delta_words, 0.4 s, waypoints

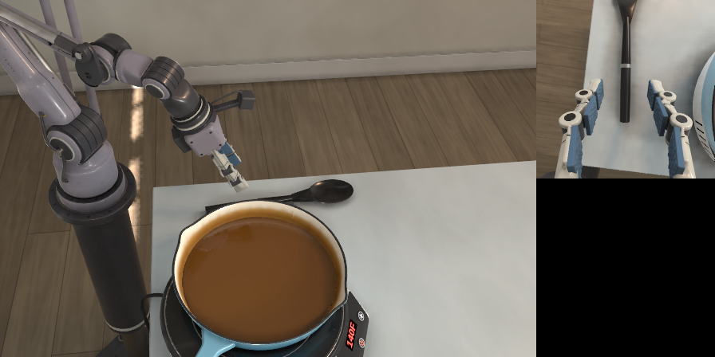R -38 712 708, 42 90 10, 24 0 -97, 50. Camera 818, 2 72 70, 100 -3 0

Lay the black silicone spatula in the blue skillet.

R right 9 down 83 away 2
